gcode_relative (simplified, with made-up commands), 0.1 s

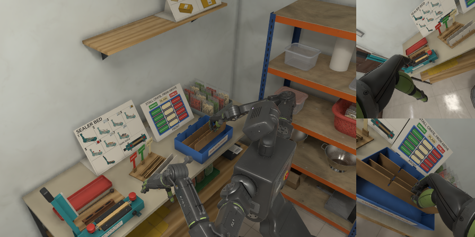R 466 -358 123, 10 -1 -99, 99 -11 10, 0, tips 15 40 123, 24 52 125, 6 52 125, -10 38 59, -21 39 53. L 307 359 345, 0 0 -100, -100 0 0, 96, tips 15 12 123, 21 -106 124, 4 -106 125, -13 -107 122, -28 -104 102. Base. Camera -274 989 1361, 48 -64 -60, -81 -58 -4

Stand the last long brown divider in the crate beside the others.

T1 G91 G1 X0.2 Y-0.2 Z-2.8 A0.1 B-0.3 C0.3 S0.0
